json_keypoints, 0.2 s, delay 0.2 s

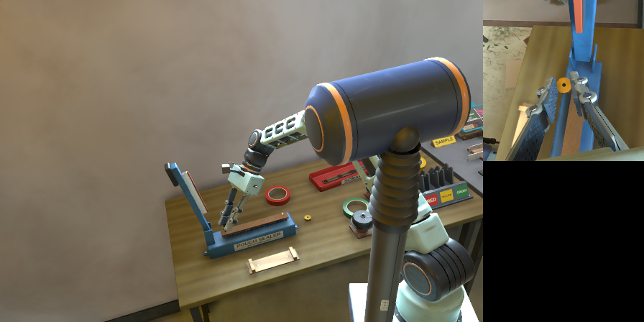R 328 517 130, -44 46 -77, 73 68 -1, 21. Base. Camera -523 267 965, 81 16 -57, 11 -99 -13
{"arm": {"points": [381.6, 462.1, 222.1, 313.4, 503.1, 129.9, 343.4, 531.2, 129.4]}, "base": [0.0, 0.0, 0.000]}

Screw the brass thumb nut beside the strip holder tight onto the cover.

{"arm": {"points": [431.0, 473.8, 212.6, 358.0, 502.6, 120.4, 376.4, 529.4, 119.9]}, "base": [0.0, -0.1, 0.000]}
